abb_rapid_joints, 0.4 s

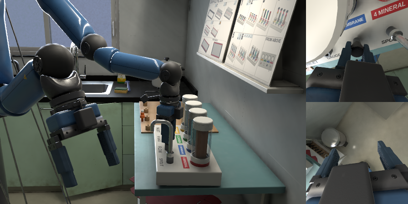R joints 42 -5 126 -1 -93 1, 373 -485 203, 35 -32 -88, -68 -73 0, 94. L joints -32 42 43 0 -85 0, 568 -97 97, 1 -1 -100, -53 -85 0, 28. Torso joints 825. Base. Camera 455 -972 486, 6 96 -28, 100 -6 2
T_ROB_R: MoveAbsJ [42.1,-4.9,126.4,-0.5,-93.4,0.6], vmax, fine, tool0;
T_ROB_R: g_MoveTo 94.0;
T_ROB_L: MoveAbsJ [-32.4,41.7,43.4,0.3,-84.8,0.2], vmax, fine, tool0;
T_ROB_L: g_MoveTo 28.0;
Set_torso [824.7];
Set_base [0.0,0.0,0.0];

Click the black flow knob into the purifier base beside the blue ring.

T_ROB_R: MoveAbsJ [42.0,-4.7,126.5,-0.6,-93.7,0.6], vmax, fine, tool0;
T_ROB_L: MoveAbsJ [-32.3,41.9,43.1,0.5,-85.0,0.1], vmax, fine, tool0;
T_ROB_L: g_MoveTo 19.8;
Set_torso [823.5];
Set_base [-0.1,-0.1,0.0];
